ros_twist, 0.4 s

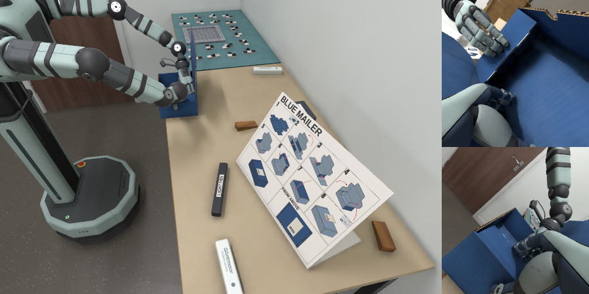R 562 -81 845, -2 29 -96, -4 96 29, 58, tips 13 6 105, 17 78 107, 4 75 105, -10 75 102. L 612 49 793, 2 -2 -100, -20 98 -2, 81, tips 13 6 103, 17 -87 105, 4 -87 105, -11 -87 102. Base. Camera 598 -1027 1511, 12 69 -71, 99 -16 1

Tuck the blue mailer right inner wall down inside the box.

right_twist: {linear: {x: 0.000, y: -0.005, z: -0.013}, angular: {x: -0.24, y: -0.01, z: 0.00}}
right_gripper: {position: 0.040}
right_thumb: {thumb_x: 0.001, thumb_y: 0.002, thumb_z: 0.000}
right_index: {index_x: 0.000, index_y: -0.002, index_z: 0.001}
right_middle: {middle_x: 0.000, middle_y: 0.000, middle_z: 0.000}
right_ring: {ring_x: 0.000, ring_y: 0.000, ring_z: 0.000}
left_twist: {linear: {x: 0.000, y: 0.000, z: 0.000}, angular: {x: 0.00, y: 0.00, z: 0.00}}
left_gripper: {position: 0.066}
left_thumb: {thumb_x: 0.000, thumb_y: 0.000, thumb_z: 0.000}
left_index: {index_x: 0.000, index_y: 0.000, index_z: 0.000}
left_middle: {middle_x: 0.001, middle_y: 0.002, middle_z: 0.001}
left_ring: {ring_x: 0.000, ring_y: 0.000, ring_z: 0.000}
cmd_vel: {linear: {x: 0.000, y: 0.000}, angular: {z: 0.000}}
